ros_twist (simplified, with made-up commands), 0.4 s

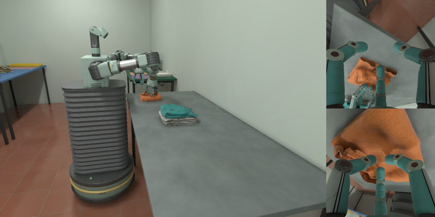R 446 42 54, -1 37 -93, -85 -49 -19, 19, tips 0 -18 146, 15 9 147, -15 8 147. L 377 296 94, 0 -17 -99, 49 86 -15, 53, tips 0 35 147, 30 -17 147, -30 -17 147. Base. Camera 156 -1557 473, 23 92 -32, 97 -23 2

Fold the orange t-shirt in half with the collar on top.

right_twist: {linear: {x: -0.001, y: 0.000, z: -0.034}, angular: {x: 0.00, y: 0.00, z: 0.00}}
right_gripper: {position: 0.019}
right_thumb: {thumb_x: 0.000, thumb_y: 0.000, thumb_z: 0.000}
right_index: {index_x: 0.000, index_y: 0.000, index_z: 0.000}
right_middle: {middle_x: 0.000, middle_y: 0.000, middle_z: 0.000}
left_twist: {linear: {x: -0.001, y: 0.015, z: -0.001}, angular: {x: 0.00, y: 0.00, z: 0.00}}
left_gripper: {position: 0.053}
left_thumb: {thumb_x: 0.000, thumb_y: 0.000, thumb_z: 0.000}
left_index: {index_x: 0.000, index_y: 0.000, index_z: 0.000}
left_middle: {middle_x: 0.000, middle_y: 0.000, middle_z: 0.000}
cmd_vel: {linear: {x: 0.000, y: 0.000}, angular: {z: 0.000}}
